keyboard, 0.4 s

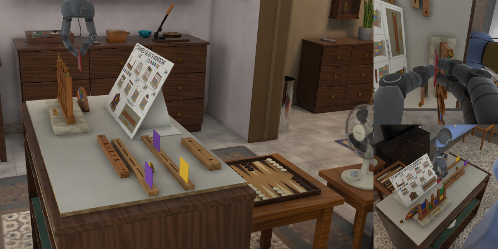R -364 305 1581, -3 100 -2, -93 -3 -37, 0, tips 0 -11 176, 15 10 178, -15 10 178. Base. Camera 610, 1 34 94, 100 -4 0

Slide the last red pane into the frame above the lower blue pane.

> a57 r20 w54 e1
